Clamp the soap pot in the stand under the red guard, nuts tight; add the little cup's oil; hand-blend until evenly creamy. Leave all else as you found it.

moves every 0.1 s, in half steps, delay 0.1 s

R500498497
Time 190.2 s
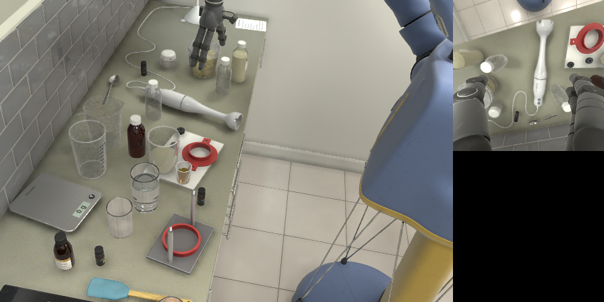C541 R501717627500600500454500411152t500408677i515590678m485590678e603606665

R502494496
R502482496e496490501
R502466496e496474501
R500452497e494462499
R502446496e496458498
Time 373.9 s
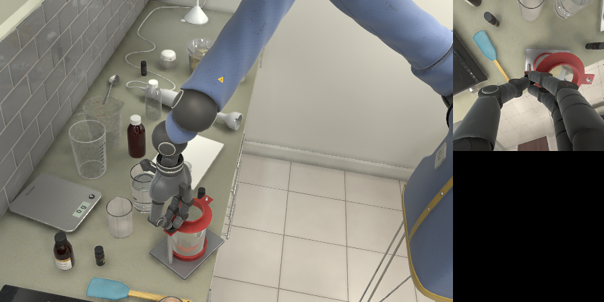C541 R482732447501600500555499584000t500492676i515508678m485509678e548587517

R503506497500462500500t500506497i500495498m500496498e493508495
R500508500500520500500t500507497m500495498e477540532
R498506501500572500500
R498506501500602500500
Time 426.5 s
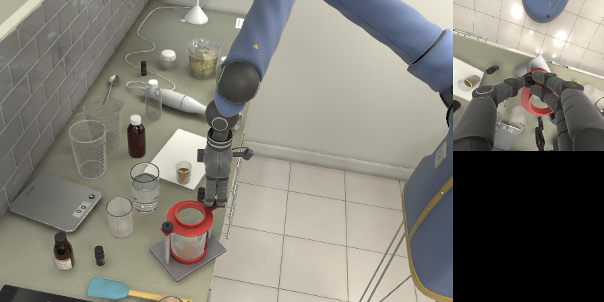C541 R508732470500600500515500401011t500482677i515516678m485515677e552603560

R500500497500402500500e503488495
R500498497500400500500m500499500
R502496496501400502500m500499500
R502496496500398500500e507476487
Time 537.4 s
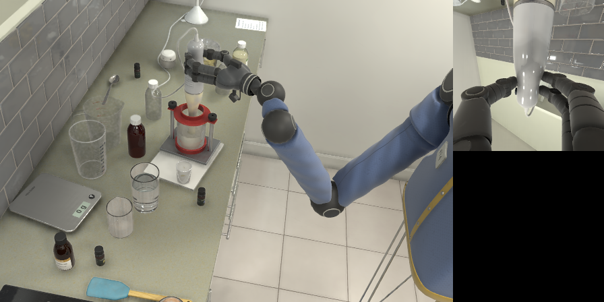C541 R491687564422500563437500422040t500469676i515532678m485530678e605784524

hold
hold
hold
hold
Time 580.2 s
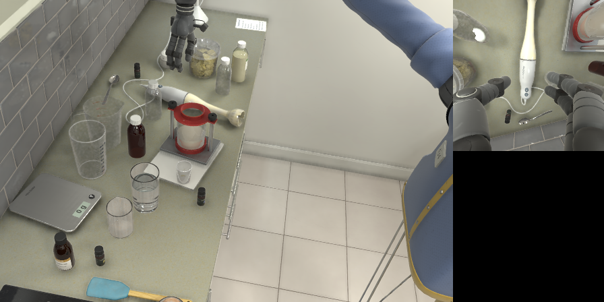C541 R477732632499599489459489409068t500454676i515545678m485544678e584628614

hold
hold
R511480494503500500500
R518462491504502499500
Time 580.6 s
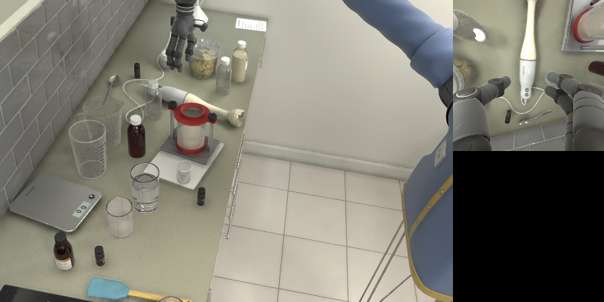C541 R477732632499599489459489409068t500454676i515545678m485544678e584628613

R526436487504504499500e516466500
R532422482507504499500e522446498
R536414481507504499500e526442497
R537416483506502498500e522450495
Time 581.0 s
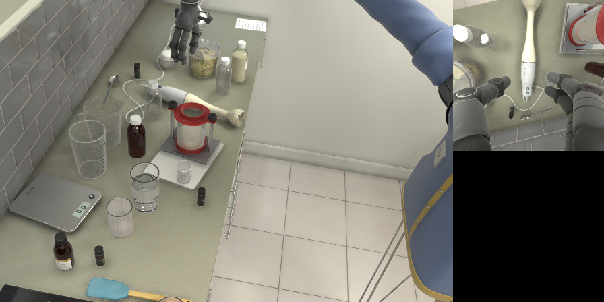C541 R481721630499600493457493410068t500454676i515545678m485544678e591619615

R534418485506502498500e520444489
R533420486507504497500e516444485
R528434487506504498500e513458487
R521452488504502499500
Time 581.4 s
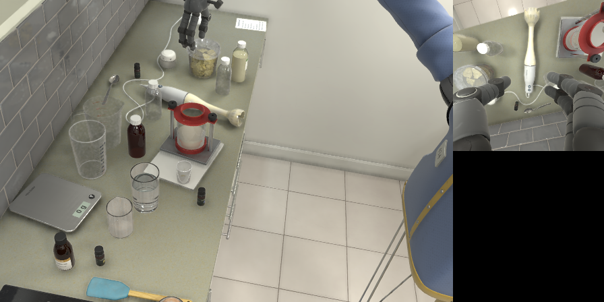C541 R488704627499600498455498411068t500454676i515545678m485544678e598606615

R512472493
R506488495
hold
hold
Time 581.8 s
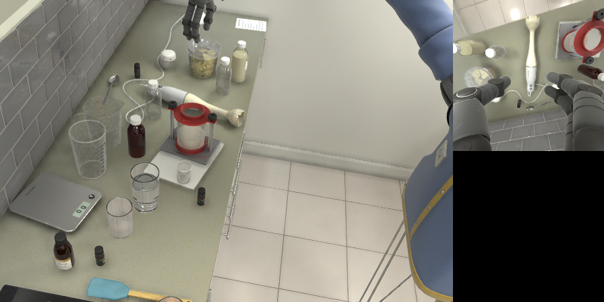C541 R491698626499600500454500411068t500454676i515545678m485544678e601602615

hold
hold
hold
hold
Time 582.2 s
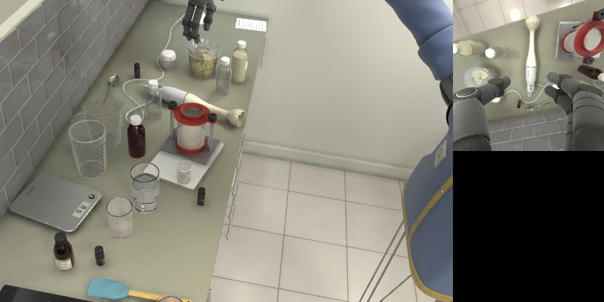C541 R491698626500600500454500411068t500454676i515545678m485544678e601602615

hold
hold
hold
hold
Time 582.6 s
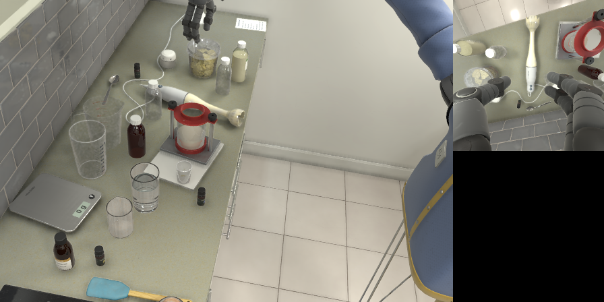C541 R491698626500600500454500411068t500454676i515545678m485544678e601602615

hold
hold
hold
hold
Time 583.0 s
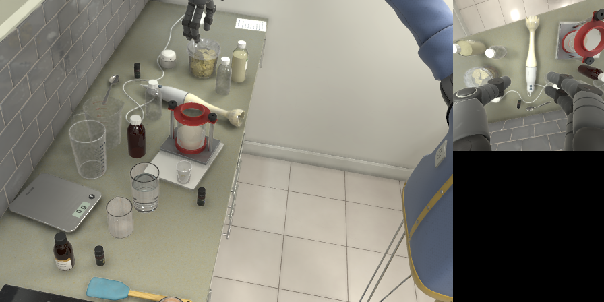C541 R491698626500600500454500411068t500454676i515545678m485544678e601602615

hold
hold
hold
hold
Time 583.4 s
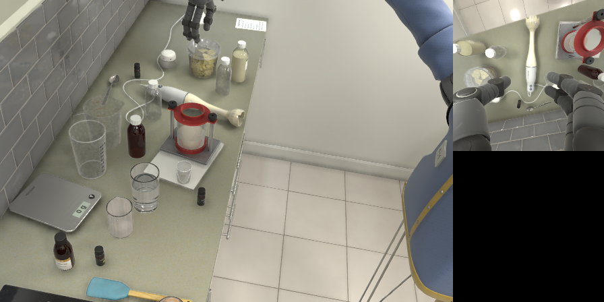C541 R491698626500600500454500411068t500454676i515545678m485544678e601602615

hold
hold
hold
hold
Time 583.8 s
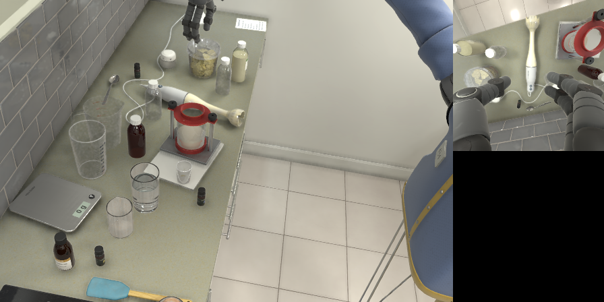C541 R491698626500600500454500411068t500454676i515545678m485544678e601602615

done
